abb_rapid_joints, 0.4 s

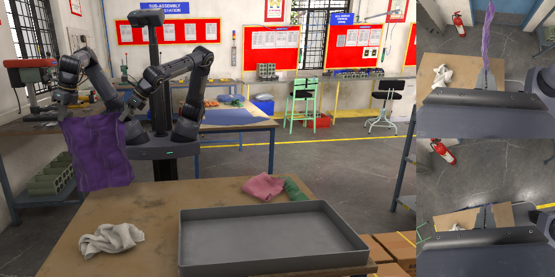R joints 9 12 15 85 138 -89 -74, 439 -356 407, 0 -33 -94, -99 12 -5, 2. L joints -18 29 20 88 9 52 -61, 438 -111 395, 1 -66 -75, -100 0 -1, 2. Torso joints 580. Base. Camera 1581 164 665, -95 7 -32, 9 100 -3
T_ROB_R: MoveAbsJ [8.6,11.6,14.9,84.9,137.7,-88.9,-73.7], vmax, fine, tool0;
T_ROB_R: g_MoveTo 1.8;
T_ROB_L: MoveAbsJ [-17.7,29.4,20.5,87.6,9.1,51.9,-60.6], vmax, fine, tool0;
T_ROB_L: g_MoveTo 1.9;
Set_torso [579.6];
Set_base [0.0,0.0,0.0];

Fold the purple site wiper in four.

T_ROB_R: MoveAbsJ [9.4,11.4,15.2,86.1,137.3,-88.3,-80.6], vmax, fine, tool0;
T_ROB_R: g_MoveTo 0.0;
T_ROB_L: MoveAbsJ [-19.1,29.2,19.8,86.5,7.9,54.0,-58.4], vmax, fine, tool0;
T_ROB_L: g_MoveTo 0.0;
Set_base [0.0,0.1,0.0];
